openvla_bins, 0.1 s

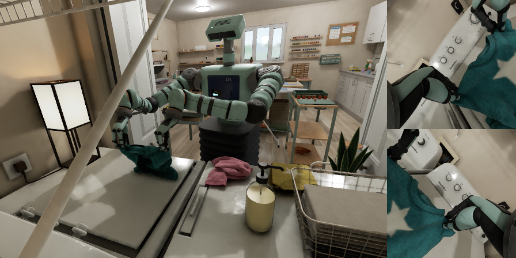R -283 64 748, 2 97 22, -22 22 -95, 0, tips 13 31 106, 19 44 106, 1 43 106. L -111 72 698, 2 97 23, 51 -20 84, 0, tips 13 -30 106, 18 -43 106, 2 -39 105. Base. Camera 470, -6 -93 -35

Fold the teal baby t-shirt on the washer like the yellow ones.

128 126 127 127 128 129 0 128 128 128 128 128 128 128 128 128 128 126 127 126 128 128 0 128 128 128 128 128 128 128 128 128 128 128 128
